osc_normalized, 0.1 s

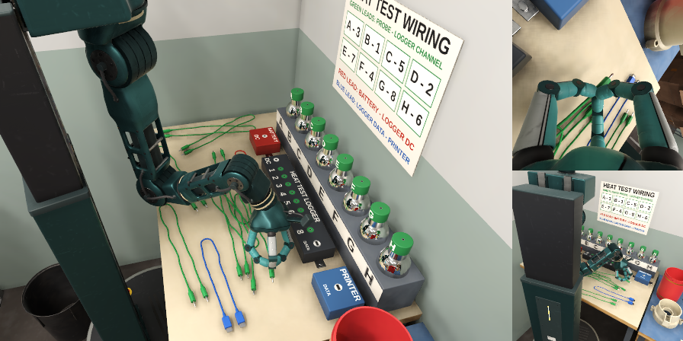R 243 -321 51, -24 -50 -83, -96 1 27, 1, tips 0 -10 137, 5 3 134, -9 5 137. Base. Camera -55 -745 797, 39 65 -65, 86 -51 1

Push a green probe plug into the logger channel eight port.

[0.019, 0.011, 0.040, 0.101, -0.108, -0.065, 1.00, 0.000, 0.000, 0.000, -0.007, -0.006, -0.006, 0.000, 0.000, 0.000, 0.000, 0.000, 0.000]
